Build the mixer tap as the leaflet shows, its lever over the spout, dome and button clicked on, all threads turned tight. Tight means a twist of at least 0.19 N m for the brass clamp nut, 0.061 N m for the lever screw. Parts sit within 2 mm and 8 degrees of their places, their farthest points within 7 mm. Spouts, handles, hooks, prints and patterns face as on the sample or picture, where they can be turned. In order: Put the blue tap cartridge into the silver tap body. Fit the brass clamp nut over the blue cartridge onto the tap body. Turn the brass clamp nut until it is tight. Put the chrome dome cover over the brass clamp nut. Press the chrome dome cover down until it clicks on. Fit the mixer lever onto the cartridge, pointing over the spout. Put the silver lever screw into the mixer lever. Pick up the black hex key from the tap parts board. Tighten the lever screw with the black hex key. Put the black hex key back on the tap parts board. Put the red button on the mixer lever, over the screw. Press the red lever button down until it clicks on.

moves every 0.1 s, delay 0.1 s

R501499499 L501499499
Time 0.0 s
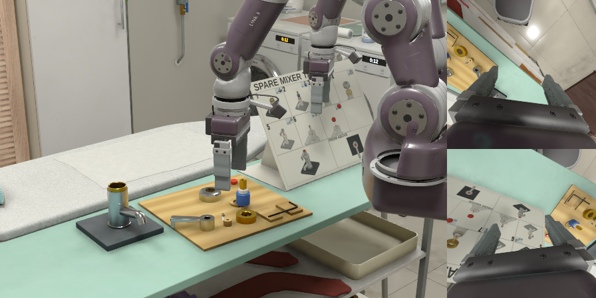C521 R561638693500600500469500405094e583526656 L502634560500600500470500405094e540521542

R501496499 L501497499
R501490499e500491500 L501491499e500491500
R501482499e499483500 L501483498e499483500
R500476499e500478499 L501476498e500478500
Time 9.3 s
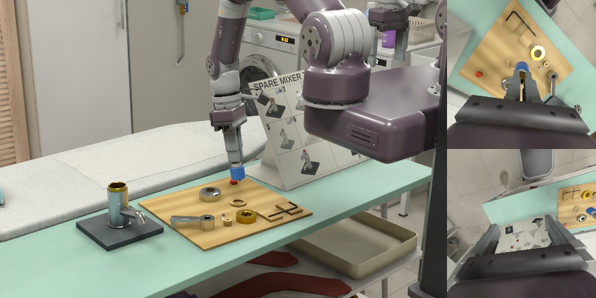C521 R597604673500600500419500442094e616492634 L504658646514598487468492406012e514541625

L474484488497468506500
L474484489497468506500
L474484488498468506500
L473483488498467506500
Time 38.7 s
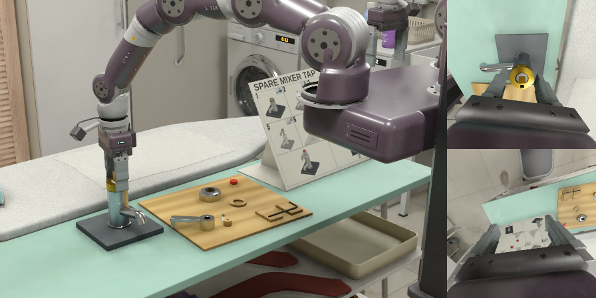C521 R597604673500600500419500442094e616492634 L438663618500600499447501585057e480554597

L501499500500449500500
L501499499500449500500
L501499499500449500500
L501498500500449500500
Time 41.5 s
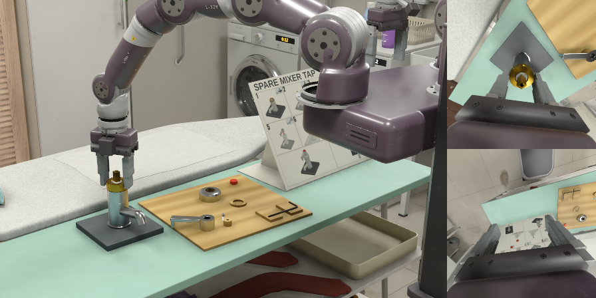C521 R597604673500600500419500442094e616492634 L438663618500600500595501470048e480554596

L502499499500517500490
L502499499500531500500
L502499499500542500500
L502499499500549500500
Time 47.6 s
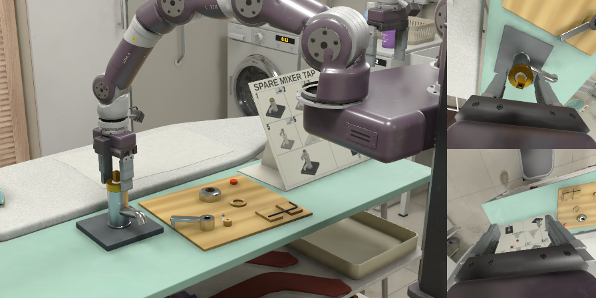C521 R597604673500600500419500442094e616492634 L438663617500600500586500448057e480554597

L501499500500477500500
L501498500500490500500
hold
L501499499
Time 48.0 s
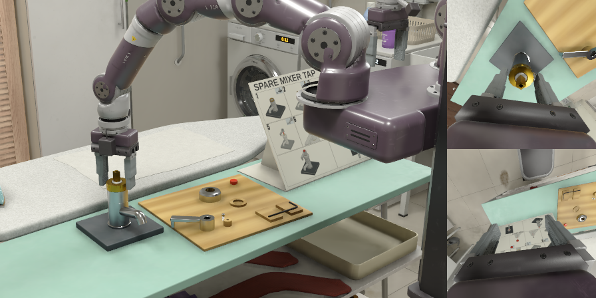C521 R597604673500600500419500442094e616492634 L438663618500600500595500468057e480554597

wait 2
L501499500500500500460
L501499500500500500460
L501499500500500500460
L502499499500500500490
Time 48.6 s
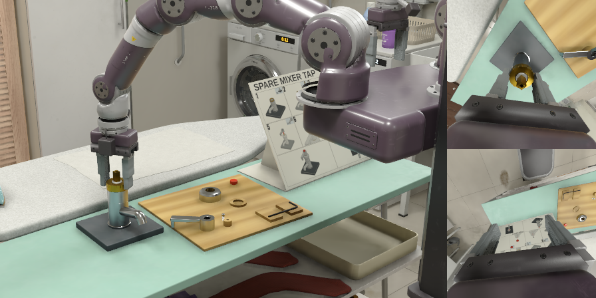C521 R597604673500600500419500442094e616492634 L438663618500600500595500468048e480554597

L502499499500502500490
L502499499500512500490
L502499499500524500500
L502499499500536500500
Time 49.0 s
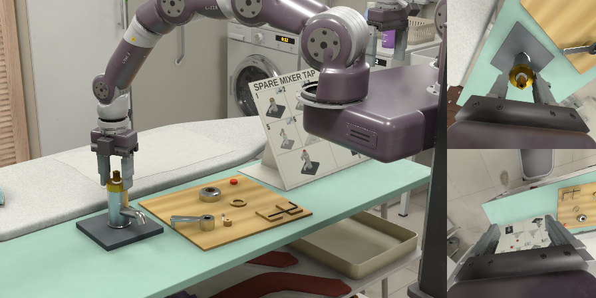C521 R597604673500600500419500442094e616492634 L438663618500600500590500456048e480554597

L502499499500546500500
L502499499500550500500
L502499499501550500500
L502499499501551500500
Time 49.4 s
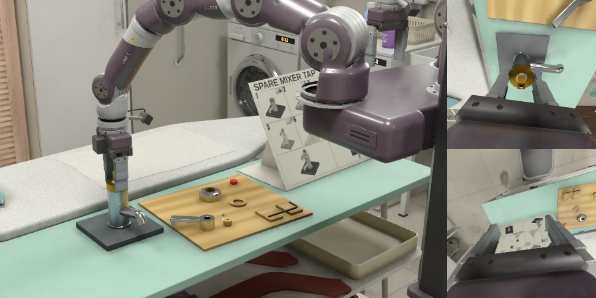C521 R597604673500600500419500442094e617492634 L437663618500600500534500406048e480554597

L502499499500551500500
L502499499500551500500
L502499498501550500500
L502499498501550500500
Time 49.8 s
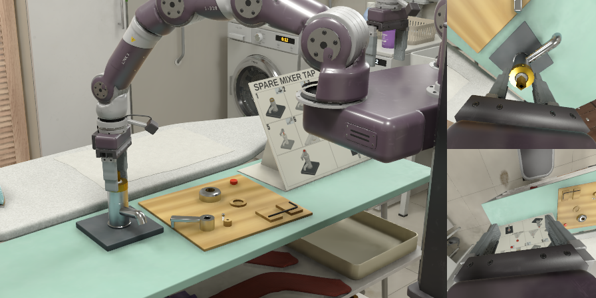C521 R597604673500600500419500442094e617492634 L437663618500600500469500405048e480555597

L502499498501550500500
L502499498500551500500
L502499498500551500500
L502499498500551500500
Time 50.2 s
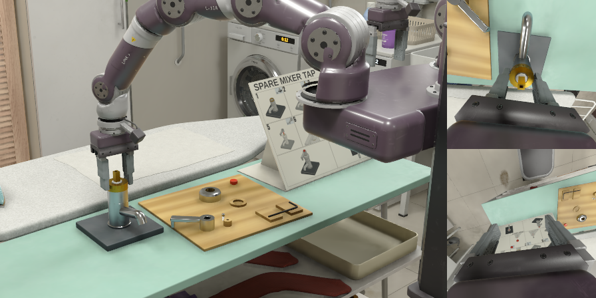C521 R597604673500600500419500442094e617492634 L438663618500600500408500461048e480555597

L501499498500550500500
L501499498500551500500
L501499498500550500500
L501499498500541500500
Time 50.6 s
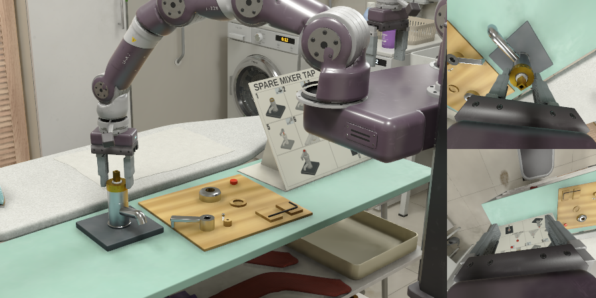C521 R597604673500600500419500442094e617492634 L438663618500600500403500526048e480555597

L501499498500533500500
L501499498500529500500
L501499498500528500500
L501499498500528500500
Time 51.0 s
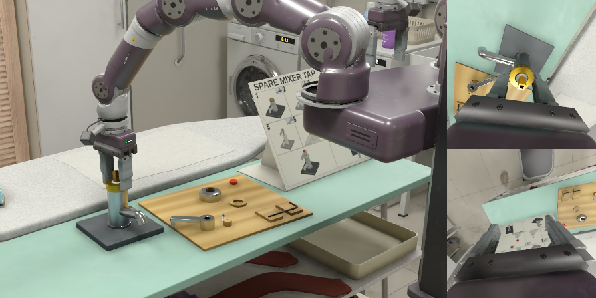C521 R597604673500600500419500442094e617492634 L438663618501600500427501568048e480555597

L501499498500527500500
L501499499500517500500
L502498499499506500500
hold
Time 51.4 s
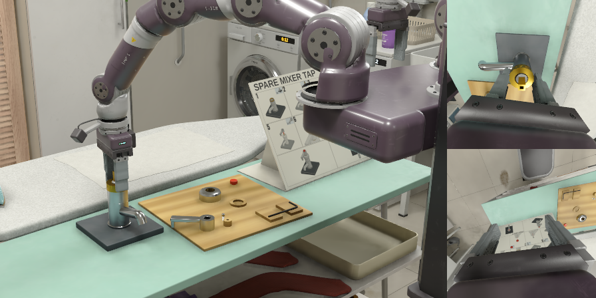C521 R597604673500600500419500442094e617492634 L438663618500600500450500586048e480555597

hold
L502498499500501500521
hold
hold
L501499500499501500500
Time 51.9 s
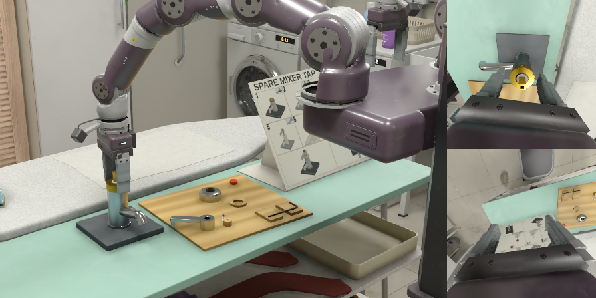C521 R597604673500600500419500442094e617492634 L438663618500600500450500587069e480555597

hold
hold
hold
hold
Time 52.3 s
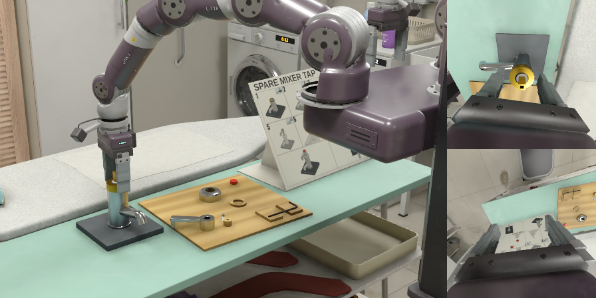C521 R597604673500600500419500442094e616492634 L438663618500600499451501587069e480555597

L501487499
L501476500
L504471501
L508471504
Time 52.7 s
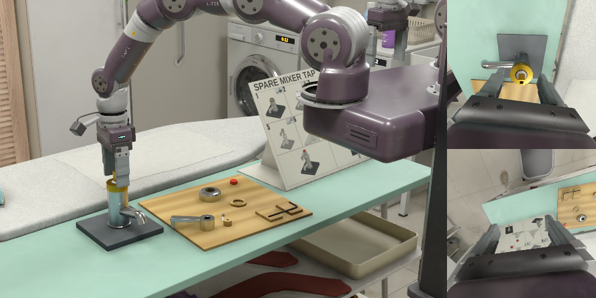C521 R597604673500600500419500442094e616492634 L438657618500600499451501587069e482548597

L514478510
L522488516
L531496523
Re500501501 L538501528e515490521
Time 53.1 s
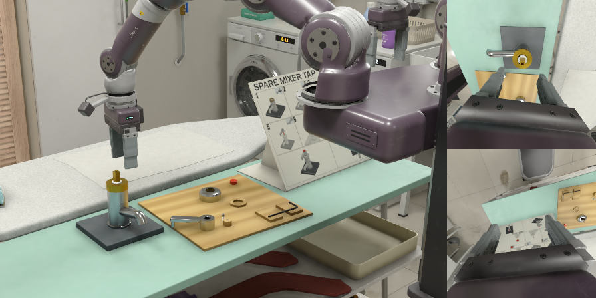C521 R597604673500600500419500442094e616492634 L443650622500600499451501587069e485542599

L540505530501500500500
L541509530
L540514530
L539517529
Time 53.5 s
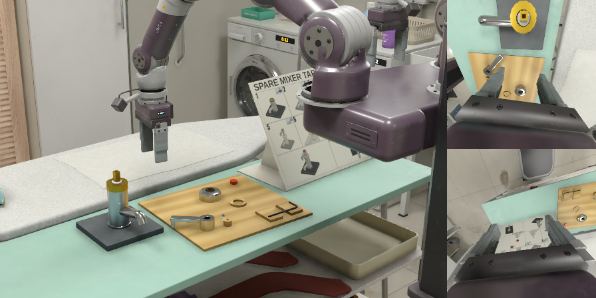C521 R597604673500600500419500442094e616492634 L462653637500600500451500587069e495540611

L538521528
L537523527
L537524527
L535524526
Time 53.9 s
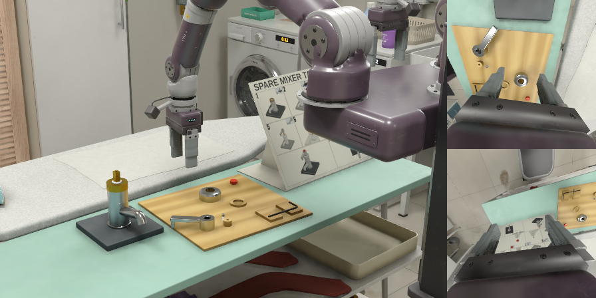C521 R597604673500600500419500442094e617492634 L476661648500600499451500587069e501545619

L529525521
L522526516
L513524510
L506521504
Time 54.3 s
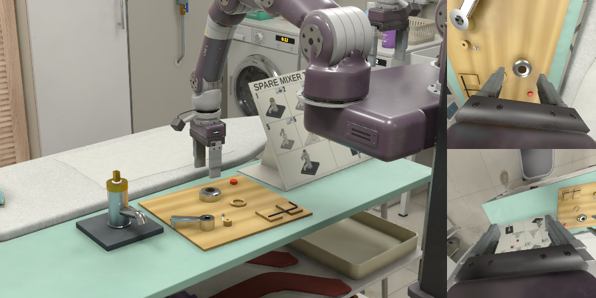C521 R597604673500600500419500442094e617492634 L489672658500600499451500587069e509556627

L502514500
L500508499
L500504499
hold
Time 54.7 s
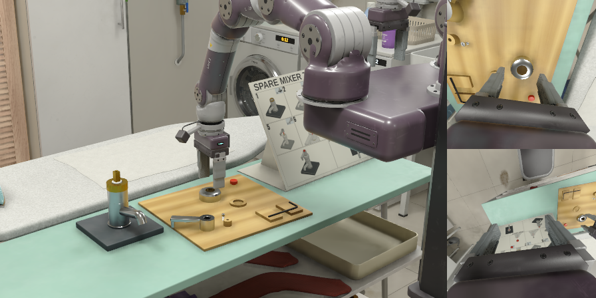C521 R597604673500600500419500442094e617492634 L490679659500600500451500587069e510563628

hold
L500499499
hold
L499500499
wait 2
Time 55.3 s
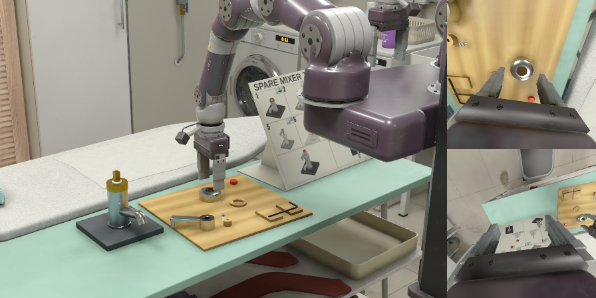C521 R597604673500600500419500442094e617492634 L490680659500600500451500587069e509563628

hold
L499506498
L498512497
L499514498
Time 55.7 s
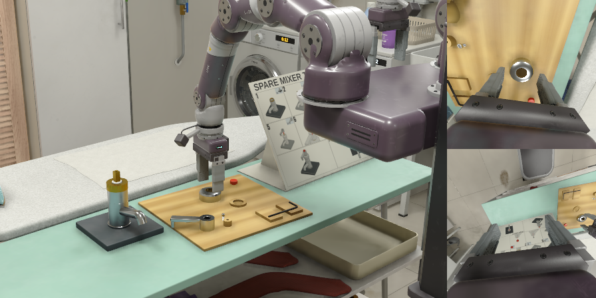C521 R597604673500600500419500442094e617492634 L489682659500600500451500587069e509564628

L499512499
L500509499
L501506499
L501503500
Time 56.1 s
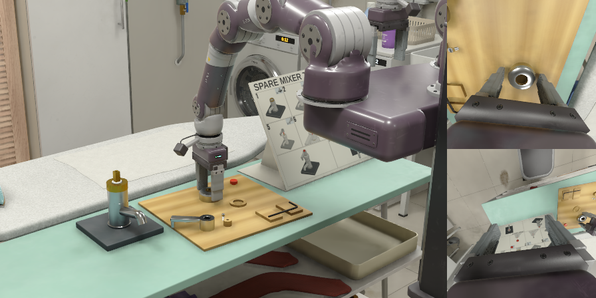C521 R597604673500600500419500442094e617492634 L489687658500600500451500587069e509570628

hold
L500500499
hold
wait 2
L501499499500500500460
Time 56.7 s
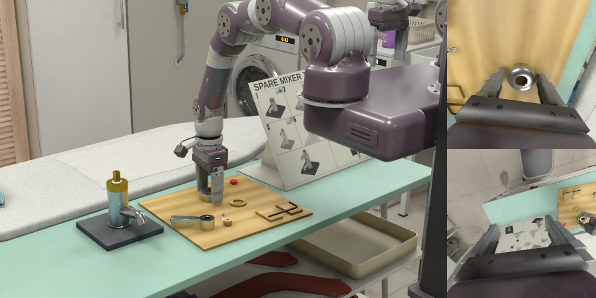C521 R597604673500600500419500442094e617492634 L489688659500600500451500587069e509571628

L501499499500500500460
L500499499500500500460
L500499499500500500490
L500499499500500500490
L501499499501500500490
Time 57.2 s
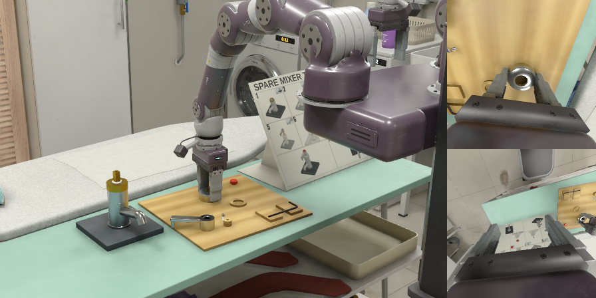C521 R597604673500600500419500442094e617492634 L489688659500600500451500587055e509571628

hold
hold
hold
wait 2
L500488499
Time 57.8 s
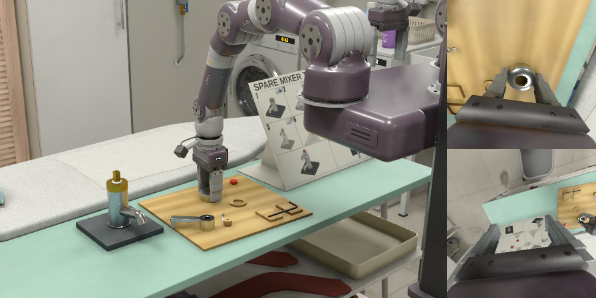C521 R597604673500600500419500442094e617492634 L489688658500600501451500587055e509571627

L499476499
L497467497
L493463492499500500500
L484463486
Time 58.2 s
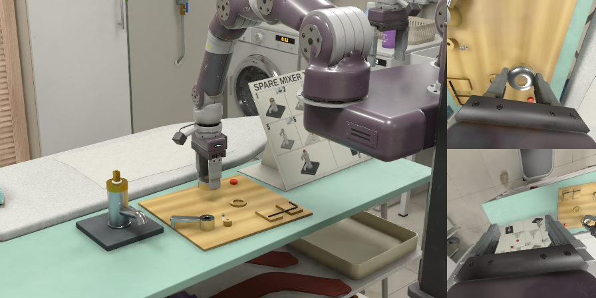C521 R597604673500600500419500442094e617492634 L488675657500600501451499587055e508558626

L475466480500499500500
L470467476
L469467474499499500500
L468467474499498500500
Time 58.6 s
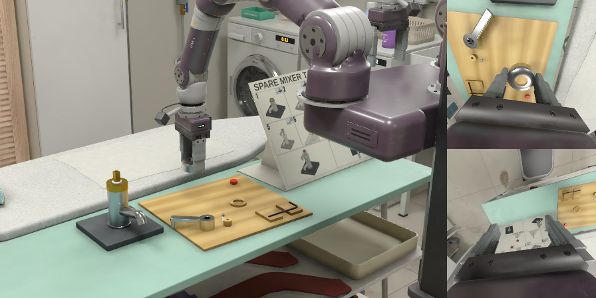C521 R597604673500600500419500442094e617492634 L477662649500600501450499587055e503548621

L468467474
L466469472500499500500
L465474471
L462479470500499500500
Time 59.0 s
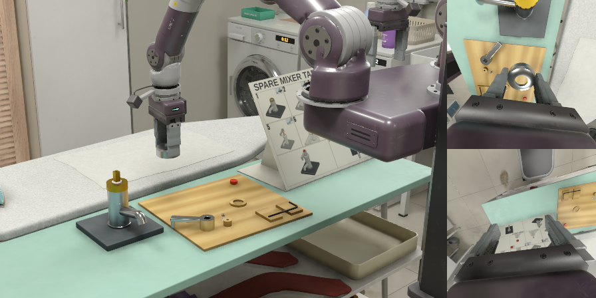C521 R597604673500600500419500442094e617492634 L463649638500600501448499586055e496537610

L461485469500498500500
L461490469
L462494470499499501500
L470501475499499501500
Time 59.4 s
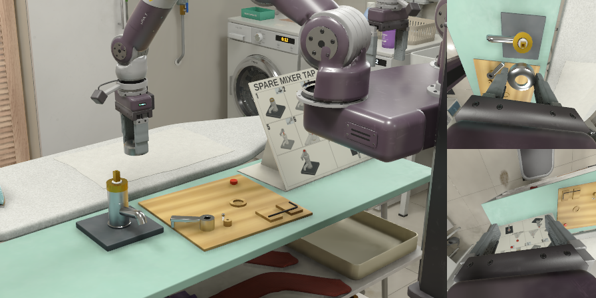C521 R597604673500600500419500442094e617492634 L446643625501600502447499585055e488536600

L478507482500499501500
L487513489
L494516494
L499513498
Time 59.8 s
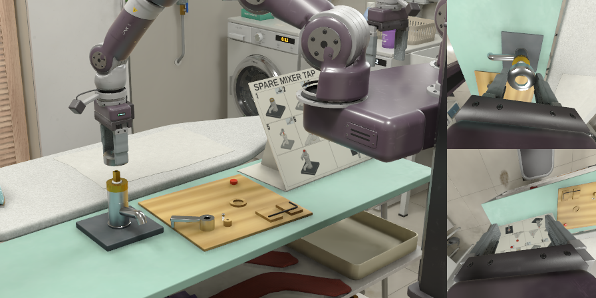C521 R597604673500600500419500442094e617492634 L437648618500600501446499584055e483541595

L501508500
L501503500
L502501499
L502500499
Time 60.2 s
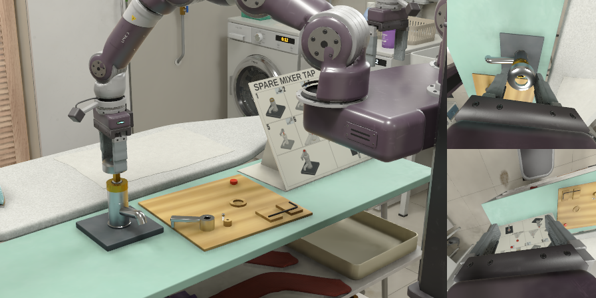C521 R597604673500600500419500442094e617492634 L437651618500600501446499584055e482545595

hold
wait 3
L502499500
hold
L502498500
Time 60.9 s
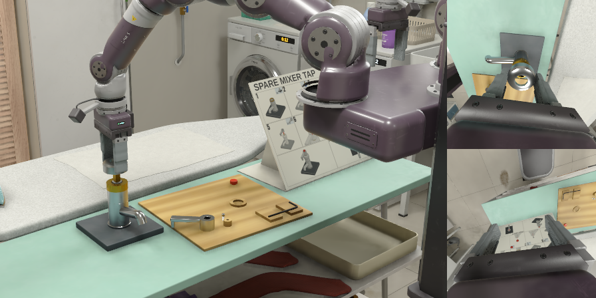C521 R597604673500600500419500442094e617492634 L437652618500600501446499584055e482545595

hold
hold
L501507500
L501515500
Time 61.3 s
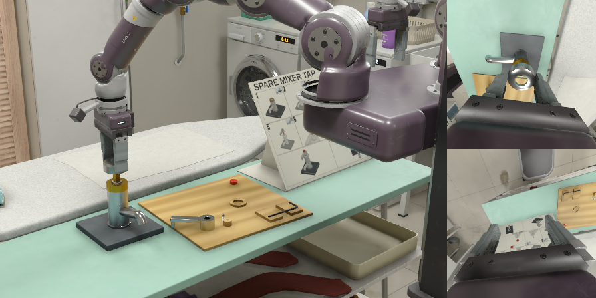C521 R597604673500600500419500442094e617492634 L437652618500600501446499584055e482544595

L501517499
L501514499
L501510499
L501507500
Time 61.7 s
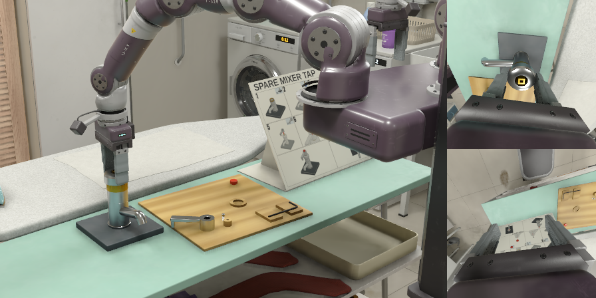C521 R597604673500600500419500442094e617492634 L437660618500600501446499584055e480551596

L501505500
L501505500
L501505499
L501505499
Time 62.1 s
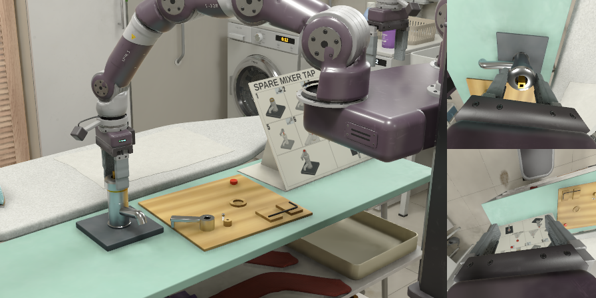C521 R597604673500600500419500442094e617492634 L437662618500600501446499584055e480553596

L501506500
L501506500
hold
hold
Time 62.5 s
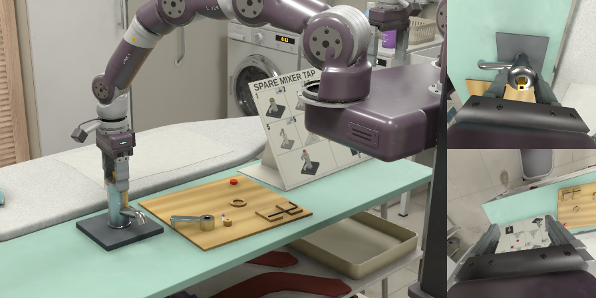C521 R597604673500600500419500442094e616492634 L437663618499600501446499584055e480555597

L501503499
L501499499
hold
hold
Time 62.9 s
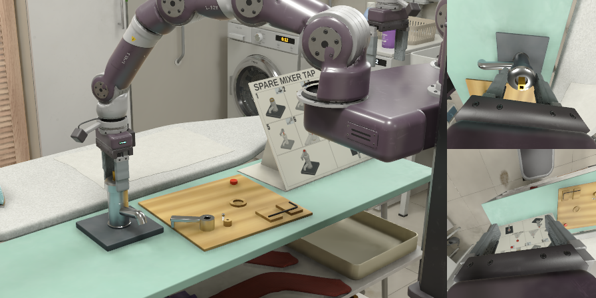C521 R597604673500600500419500442094e616492634 L437663618500600501446499584055e480554596

hold
L501499500500500500510
L501499500500500500507
hold
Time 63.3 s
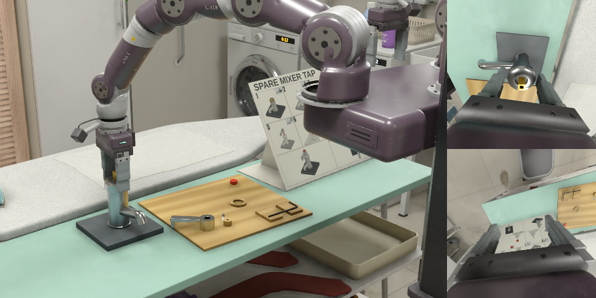C521 R597604673500600500419500442094e617492634 L437663618500600501446499584062e480554597

L501499499
L501498499
L502493499
L502489500
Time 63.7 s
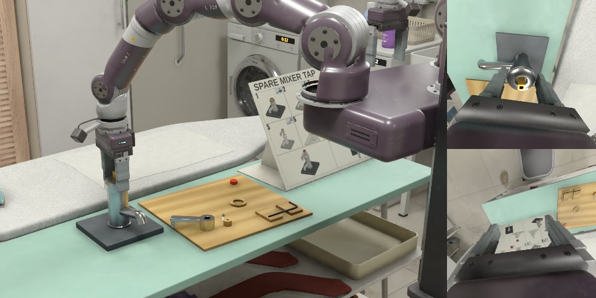C521 R597604673500600500419500442094e617492634 L437663618500600501446499584062e480554596

L502488500499500500500
L502489499
hold
L501497500
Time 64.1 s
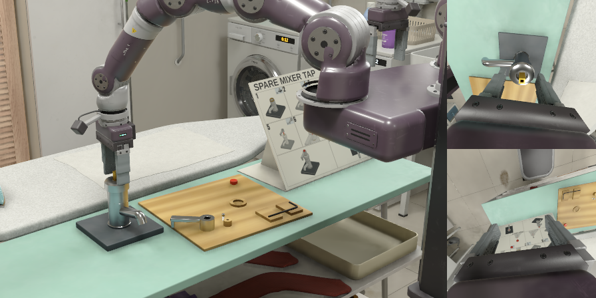C521 R597604673500600500419500442094e617492634 L438658618500600500446500584062e481550596

hold
hold
L501499499500500500465
hold
hold
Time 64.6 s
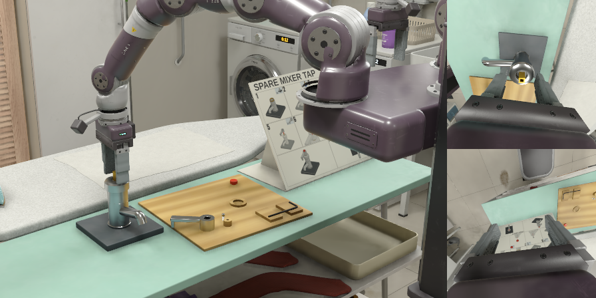C521 R597604673500600500419500442094e617492634 L438658618500600500446500584027e481550596

hold
hold
L501502500
L501504500
L501505500
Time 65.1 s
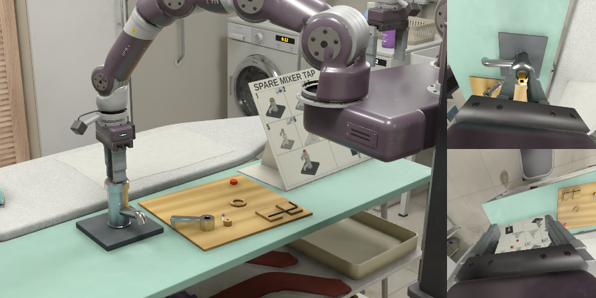C521 R597604673500600500419500442094e617492634 L438659618500600500446500584027e481550596

L501506500
L501509500
L501512499
L501514499
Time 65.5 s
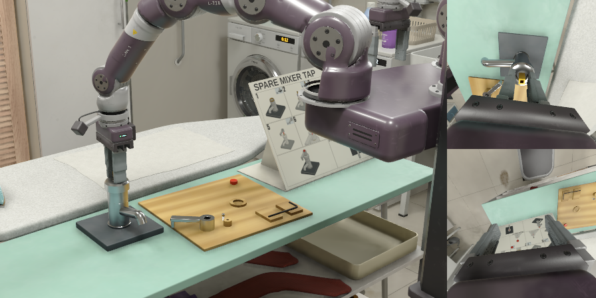C521 R597604673500600500419500442094e616492634 L438659618500600500446500584027e480552597

L501516499
hold
hold
L501511499
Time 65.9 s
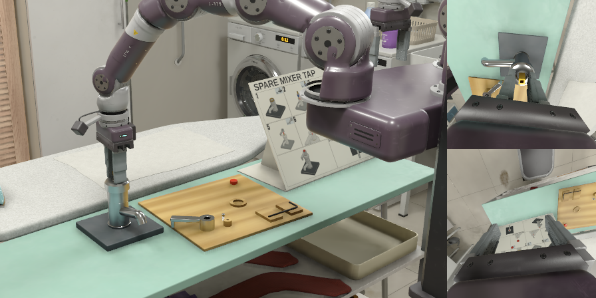C521 R598604673499600500419500442094e616492634 L438659618499600500446500584027e480552597

L501506499
L501501499
L501497499
L501496499
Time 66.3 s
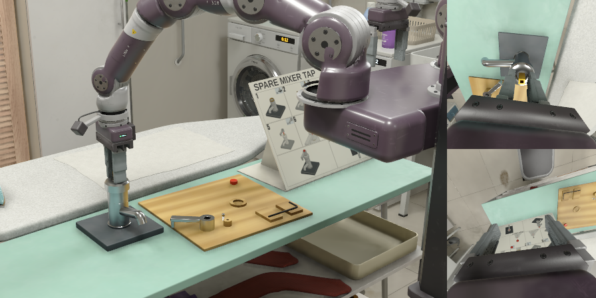C521 R597604673500600500419500442094e616492634 L438659618500600500446500584027e481551597

hold
hold
hold
L501488500500500500522
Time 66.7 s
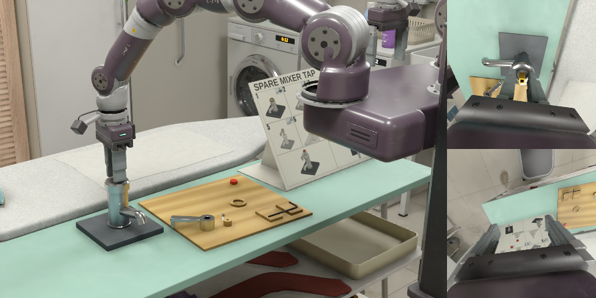C521 R597604673500600500419500442094e617492633 L438658618500600500446500584027e481550596

L502478500
L508477500500502500500
L515483499500504500500
L527491499500508500500
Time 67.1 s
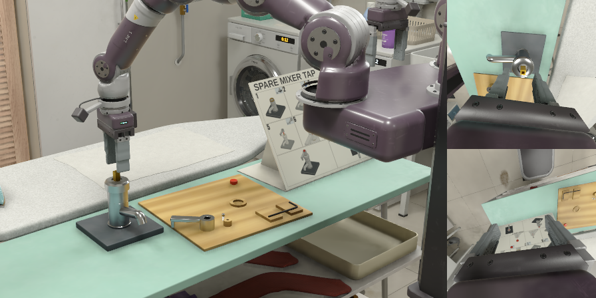C521 R597604673500600500419500442094e617492634 L440651618500600500448500585049e482544596

L539499499500513500500
L546505500500516500500
L551510499500518500500
L551517499500519500500
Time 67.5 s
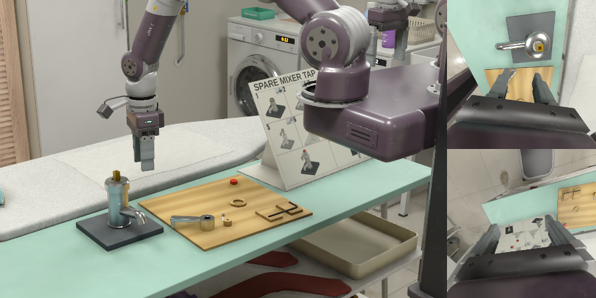C521 R597604673500600500419500442094e616492634 L459652618499600500469499595049e490534599

L548523499500519499500
L547528498500519499500
L544529498500518500500
Re500501500 L538530499500516500500e506520519
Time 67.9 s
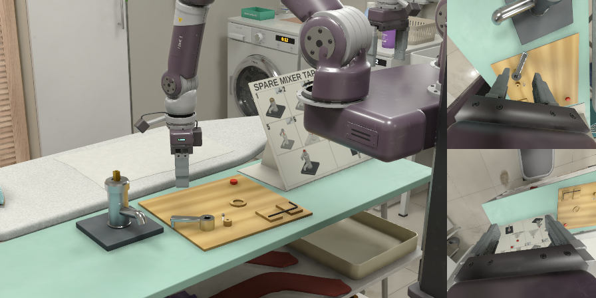C521 R597604673500600500419500442094e616492634 L477662617500600500494500600049e494537603

L531530499500514500500
L520527499500508500500
L510523499
Re500501500 L504516499e502517500
